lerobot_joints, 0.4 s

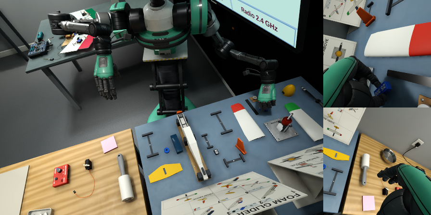R joints 130 56 -103 117 -97 78 -118, 471 -164 333, 0 0 -100, 100 0 0, 96, tips 15 -12 123, 21 106 124, 4 106 125, -13 107 122, -28 104 102. L joints -8 28 38 106 48 -73 -56, 397 527 30, 14 31 -94, -91 41 0, 4, tips 15 -33 124, 15 -61 125, 7 -44 66, -10 -41 58, -22 -41 53. Torso joints 312. Base. Camera 984 132 861, -59 -14 -79, -5 99 -14
{"right_j1.pos": 129.6, "right_j2.pos": 56.1, "right_j3.pos": -103.0, "right_j4.pos": 117.1, "right_j5.pos": -96.7, "right_j6.pos": 78.0, "right_j7.pos": -118.3, "right_grip.pos": 100, "right_thumb_x.pos": 14.9, "right_thumb_y.pos": -12.0, "right_thumb_z.pos": 123.1, "right_index_x.pos": 21.1, "right_index_y.pos": 105.6, "right_index_z.pos": 124.2, "right_middle_x.pos": 3.9, "right_middle_y.pos": 106.3, "right_middle_z.pos": 125.3, "right_ring_x.pos": -12.6, "right_ring_y.pos": 106.7, "right_ring_z.pos": 121.6, "right_little_x.pos": -28.2, "right_little_y.pos": 104.4, "right_little_z.pos": 102.2, "left_j1.pos": -7.6, "left_j2.pos": 27.9, "left_j3.pos": 38.1, "left_j4.pos": 105.6, "left_j5.pos": 48.3, "left_j6.pos": -73.4, "left_j7.pos": -55.5, "left_grip.pos": 5, "left_thumb_x.pos": 15.2, "left_thumb_y.pos": -33.1, "left_thumb_z.pos": 124.3, "left_index_x.pos": 15.5, "left_index_y.pos": -60.7, "left_index_z.pos": 125.5, "left_middle_x.pos": 6.7, "left_middle_y.pos": -44.4, "left_middle_z.pos": 66.3, "left_ring_x.pos": -9.6, "left_ring_y.pos": -40.5, "left_ring_z.pos": 58.4, "left_little_x.pos": -21.5, "left_little_y.pos": -40.9, "left_little_z.pos": 53.2, "t1.pos": 312.2, "forward.pos": 0.0, "left.pos": 0.0, "turn_left.pos": 0.0}

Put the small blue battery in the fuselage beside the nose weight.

{"right_j1.pos": 129.6, "right_j2.pos": 56.1, "right_j3.pos": -103.1, "right_j4.pos": 117.1, "right_j5.pos": -96.7, "right_j6.pos": 78.0, "right_j7.pos": -118.2, "right_grip.pos": 100, "right_thumb_x.pos": 14.9, "right_thumb_y.pos": -12.0, "right_thumb_z.pos": 123.1, "right_index_x.pos": 21.1, "right_index_y.pos": 105.6, "right_index_z.pos": 124.3, "right_middle_x.pos": 3.9, "right_middle_y.pos": 106.3, "right_middle_z.pos": 125.3, "right_ring_x.pos": -12.6, "right_ring_y.pos": 106.7, "right_ring_z.pos": 121.6, "right_little_x.pos": -28.2, "right_little_y.pos": 104.3, "right_little_z.pos": 102.2, "left_j1.pos": -5.8, "left_j2.pos": 27.7, "left_j3.pos": 29.5, "left_j4.pos": 116.8, "left_j5.pos": 44.4, "left_j6.pos": -79.8, "left_j7.pos": -49.2, "left_grip.pos": 0, "left_thumb_x.pos": 16.0, "left_thumb_y.pos": -41.3, "left_thumb_z.pos": 122.2, "left_index_x.pos": 16.5, "left_index_y.pos": -52.8, "left_index_z.pos": 123.2, "left_middle_x.pos": 6.7, "left_middle_y.pos": -44.4, "left_middle_z.pos": 63.3, "left_ring_x.pos": -9.7, "left_ring_y.pos": -41.5, "left_ring_z.pos": 56.4, "left_little_x.pos": -21.5, "left_little_y.pos": -41.9, "left_little_z.pos": 51.2, "t1.pos": 312.5, "forward.pos": 0.1, "left.pos": 0.1, "turn_left.pos": 0.0}
